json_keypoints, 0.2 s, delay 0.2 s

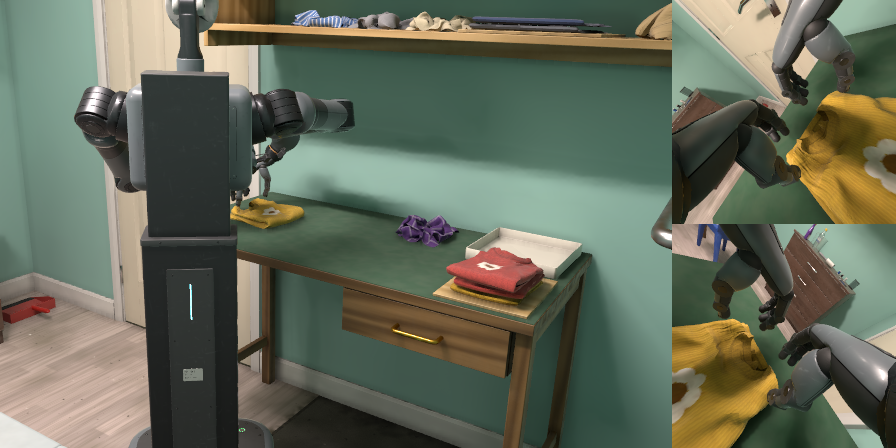R 629 -180 67, 0 0 -100, 22 97 0, 50, tips 17 14 123, 27 80 125, 6 80 125, -16 80 121. L 545 -107 64, 0 0 -100, -93 -37 0, 50, tips 17 -14 123, 27 -80 125, 6 -80 125, -16 -80 121. Base. Camera -1615 -106 637, 95 -15 -29, -15 -99 3
{"right": {"points": [628.6, -179.5, 187.0, 621.3, -213.4, 66.9, 636.9, -145.7, 67.0], "thumb": [16.9, 13.7, 123.3], "index": [26.5, 79.6, 124.5], "middle": [5.6, 79.9, 124.5], "ring": [-15.6, 80.4, 121.1]}, "left": {"points": [544.6, -107.3, 184.2, 512.3, -119.5, 64.1, 577.2, -93.9, 64.3], "thumb": [17.1, -13.5, 123.1], "index": [26.5, -79.6, 124.5], "middle": [5.6, -80.0, 124.5], "ring": [-15.6, -80.3, 120.9]}, "base": [0.0, 0.0, 0.000]}

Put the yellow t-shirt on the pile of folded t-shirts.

{"right": {"points": [628.3, -179.3, 183.7, 621.0, -213.6, 63.7, 636.7, -145.3, 63.7], "thumb": [17.0, 13.6, 123.3], "index": [26.5, 79.5, 124.6], "middle": [5.6, 78.9, 124.1], "ring": [-15.9, 80.2, 121.1]}, "left": {"points": [544.6, -106.2, 181.6, 512.2, -118.5, 61.5, 577.4, -92.8, 61.7], "thumb": [17.2, -13.2, 123.1], "index": [26.5, -80.4, 124.4], "middle": [5.6, -79.9, 124.6], "ring": [-15.8, -80.4, 120.9]}}
